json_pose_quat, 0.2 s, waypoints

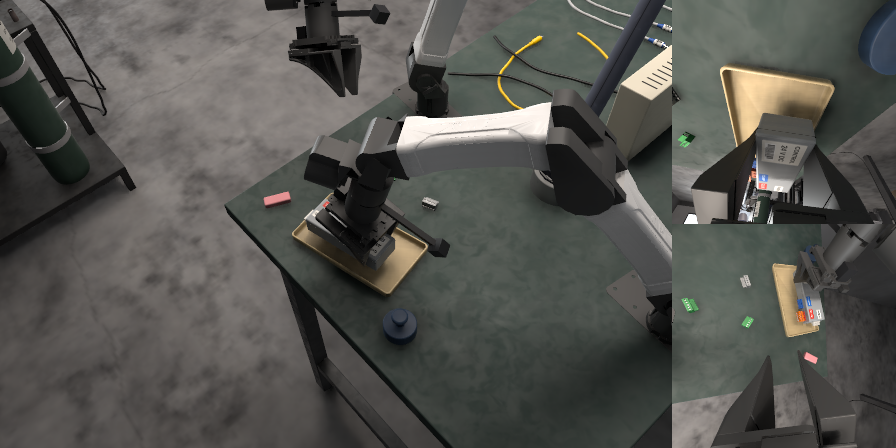R 264 -275 179, 32 53 -79, 81 28 51, 34. L 367 -50 45, 9 -27 -96, 96 30 0, 56. Camera 644 444 873, -24 -55 -80, -85 52 -10
{"right": {"position": [0.264, -0.275, 0.179], "rotation": [0.008, -0.504, -0.800, -0.326], "gripper": 0.034}, "left": {"position": [0.367, -0.050, 0.045], "rotation": [0.117, 0.587, 0.797, -0.086], "gripper": 0.056}}

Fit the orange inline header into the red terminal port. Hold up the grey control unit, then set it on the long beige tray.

{"left": {"position": [0.368, -0.051, 0.031], "rotation": [0.116, 0.586, 0.797, -0.087], "gripper": 0.046}}
